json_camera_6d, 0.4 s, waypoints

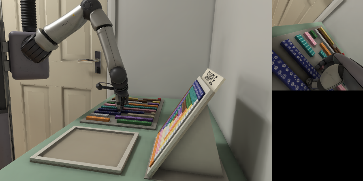R -72 91 995, -3 98 19, 19 -18 96, 19, tips 13 18 105, 12 61 105, 5 37 63, -9 34 55. Base. Camera 302, 3 -98 -19
{"arm": {"position": [-0.072, 0.091, 0.995], "rotation": [-0.981, -0.069, 0.182, 0.192, -0.180, 0.965], "gripper": 0.019, "thumb": [0.013, 0.018, 0.105], "index": [0.012, 0.061, 0.105], "middle": [0.005, 0.037, 0.063], "ring": [-0.009, 0.034, 0.055]}, "base": [0.000, 0.000, 0.000]}

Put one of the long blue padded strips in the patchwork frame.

{"arm": {"position": [-0.072, 0.092, 0.995], "rotation": [-0.983, -0.068, 0.173, 0.183, -0.182, 0.966], "gripper": 0.009, "thumb": [0.013, 0.026, 0.105], "index": [0.013, 0.055, 0.105], "middle": [0.005, 0.037, 0.063], "ring": [-0.009, 0.033, 0.055]}, "base": [0.000, 0.000, 0.000]}
